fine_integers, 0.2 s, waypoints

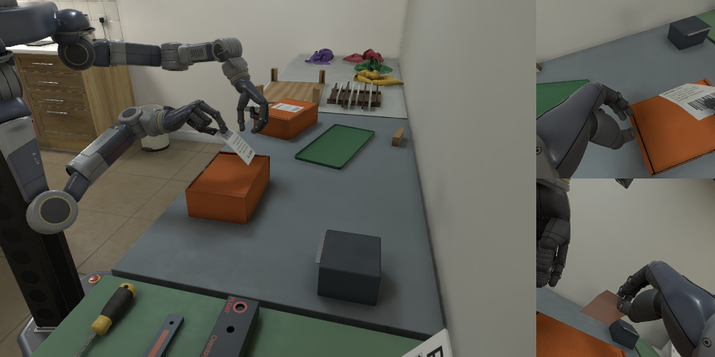R 561 -112 197, 84 -21 -50, 48 -12 87, 0, tips 15 40 124, 24 51 125, 6 52 125, -10 42 56, -22 42 51. L 625 2 159, -22 -38 -90, -96 22 14, 18, tips 15 -30 125, 24 -64 125, 6 -64 125, -10 -40 66, -21 -39 59. Base. Camera 688 -992 539, -1 88 -48, 100 0 -1
56137,-11211,19709,17295,13537,7856,0,1490,4015,12396,2388,5106,12505,642,5163,12495,-1038,4193,5621,-2206,4223,5088,62462,246,15901,17154,-20916,2242,1832,1512,-3024,12476,2358,-6355,12528,647,-6357,12537,-968,-4040,6589,-2115,-3888,5931,0,0,0

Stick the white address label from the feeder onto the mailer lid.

56052,-11217,18946,17350,13459,7800,0,1590,4937,12032,2179,4515,12281,551,4642,12218,-1059,4213,5613,-2167,4223,5070,62458,229,15902,17159,-20919,2229,1884,1487,-2964,12491,2356,-6298,12530,657,-6396,12539,-971,-4043,6597,-2112,-3907,5935,-3,3,2
